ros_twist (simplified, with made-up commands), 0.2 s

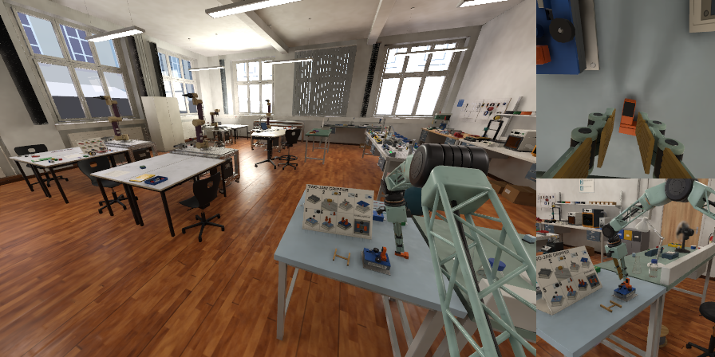R 965 -284 69, -14 -27 -95, 95 -30 -5, 33. Base. Camera 69 231 761, 90 21 -38, 23 -97 0

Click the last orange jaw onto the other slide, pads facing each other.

twist: {linear: {x: 0.009, y: 0.027, z: 0.006}, angular: {x: -1.30, y: 0.42, z: -0.01}}
gripper: {position: 0.033}
cmd_vel: {linear: {x: 0.000, y: 0.000}, angular: {z: 0.00}}
